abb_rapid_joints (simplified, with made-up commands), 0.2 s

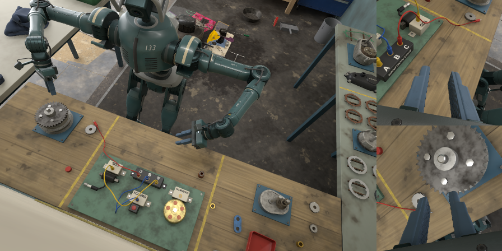R joints 102 91 -93 131 -92 74 -113, 382 -326 209, 37 15 -92, -38 -88 -30, 26. L joints 76 96 -81 113 -39 57 -72, 385 309 219, 28 -77 -57, -94 -34 0, 26. Torso joints 386. Base. Camera 786 413 1039, -50 -9 -86, -35 93 10
T_ROB_R: MoveAbsJ [101.8,90.5,-93.3,131.4,-92.2,74.0,-112.5], v10, fine, tool0;
T_ROB_R: g_MoveTo 26.2;
T_ROB_L: MoveAbsJ [75.7,96.4,-81.4,113.5,-39.0,56.7,-71.7], v10, fine, tool0;
T_ROB_L: g_MoveTo 25.6;
Set_torso [386.3];
Set_base [0.0,0.0,0.0];

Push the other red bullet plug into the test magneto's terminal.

T_ROB_R: MoveAbsJ [101.8,90.4,-93.3,131.4,-92.3,74.0,-112.4], v30, fine, tool0;
T_ROB_L: MoveAbsJ [75.7,96.4,-81.5,113.3,-38.9,56.8,-71.9], v30, fine, tool0;
Set_base [-0.1,-4.1,0.0];
